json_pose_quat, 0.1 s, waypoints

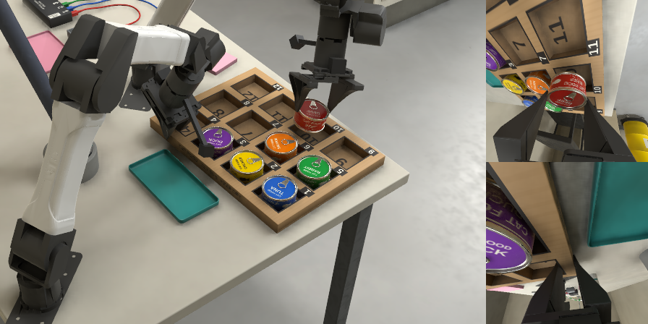R 164 126 18, -40 32 -86, -62 -79 0, 22. L 435 200 79, 1 -43 -90, 90 39 -17, 65. Camera 477 -974 981, -11 73 -67, 98 19 4
{"right": {"position": [0.164, 0.126, 0.018], "rotation": [0.089, -0.911, 0.314, 0.250], "gripper": 0.022}, "left": {"position": [0.435, 0.200, 0.079], "rotation": [0.123, 0.521, 0.825, -0.182], "gripper": 0.065}}

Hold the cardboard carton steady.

{"right": {"position": [0.164, 0.127, 0.018], "rotation": [0.082, -0.912, 0.315, 0.251], "gripper": 0.018}, "left": {"position": [0.435, 0.200, 0.061], "rotation": [0.120, 0.522, 0.824, -0.184], "gripper": 0.055}}
